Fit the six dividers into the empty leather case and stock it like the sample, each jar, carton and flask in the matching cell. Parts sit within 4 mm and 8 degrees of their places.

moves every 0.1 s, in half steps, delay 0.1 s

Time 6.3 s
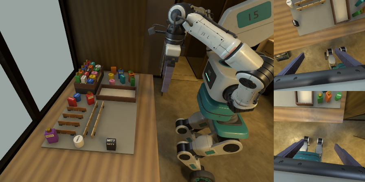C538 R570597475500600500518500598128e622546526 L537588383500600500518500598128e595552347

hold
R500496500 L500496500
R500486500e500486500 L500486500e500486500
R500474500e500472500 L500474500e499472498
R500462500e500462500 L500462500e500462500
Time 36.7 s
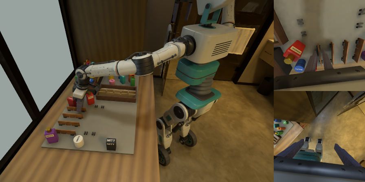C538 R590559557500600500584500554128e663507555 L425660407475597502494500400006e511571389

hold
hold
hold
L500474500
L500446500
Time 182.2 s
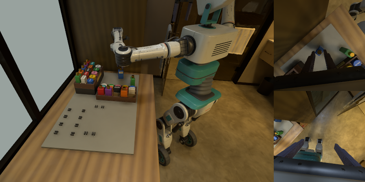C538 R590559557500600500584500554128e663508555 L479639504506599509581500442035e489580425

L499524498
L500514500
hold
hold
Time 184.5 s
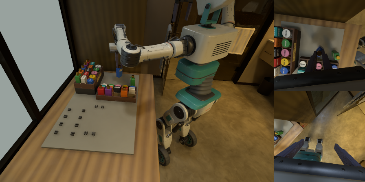C538 R590559557500600500584500554128e663508555 L478628484496599511596501528019e498569404

L498484448500434500500
L498484448500434500500
L498482448499434498500e529488468
L498482448499432498500e530488470
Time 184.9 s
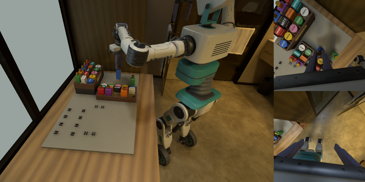C538 R590559557500600500584500554128e663507555 L477623471491599508565500576019e507563394

L498484448500432500500e530488472
L500486447500434500500
L500484447500434500500
L499486445499434498500
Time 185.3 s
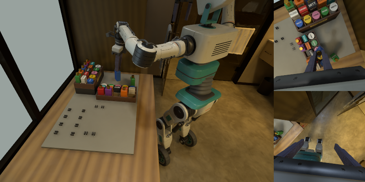C538 R590559557500600500584500554128e663507555 L477620461489599504526499597019e513561389

L500486447499434498500
L498488448500432500500
L500490447498432501500
L502498446500434500500e529490485
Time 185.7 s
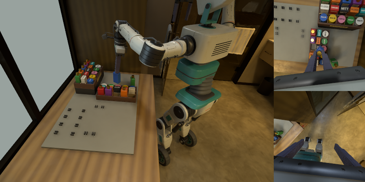C538 R590559557500600500584500554128e663507555 L477617447489599497468499595019e521556384

L501510451500440500500
L499542468500458500500
L499572485500480500500
L501568496500494500500
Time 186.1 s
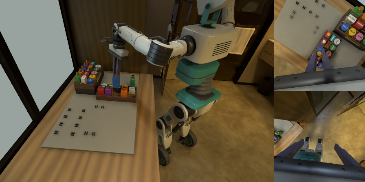C538 R590559557500600500584500554128e663508555 L477623439491599493435500576019e525554382

L501546497
L500524500
hold
hold
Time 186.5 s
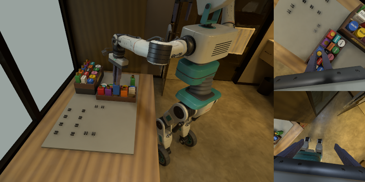C538 R590559557500600500584500554128e663508555 L477632438491599493434500575019e525554382

hold
L501500502500498500500
L501502504
L501508504
L501514502
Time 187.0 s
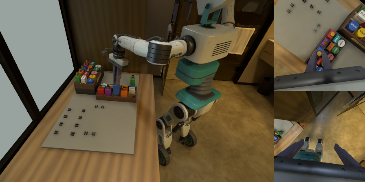C538 R590559557500600500584500554128e663508555 L477633439491599493434500575019e524554382

L500520500
L500524500
L500526500
L500526500
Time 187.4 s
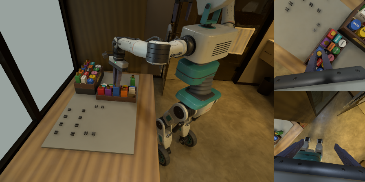C538 R590559557500600500584500554128e663508555 L477637439491599493434500575019e524554382

L500520500
L500514500
hold
hold
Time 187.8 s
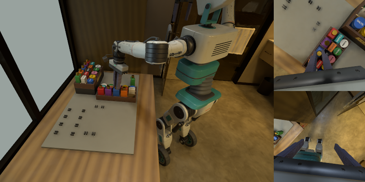C538 R590559557500600500584500554128e663508555 L477642439491599493434500575019e522555383

hold
L500500500498500501510
L500500500498500501509
L500500500500500500500
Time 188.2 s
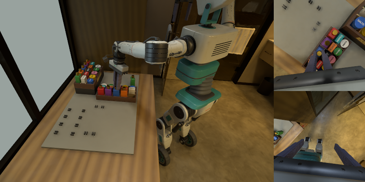C538 R590559557500600500584500554128e663508555 L477642439491599492434500575019e522555383

hold
hold
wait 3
L505470507502498499500e505506496
L513446519504492499503e506510494
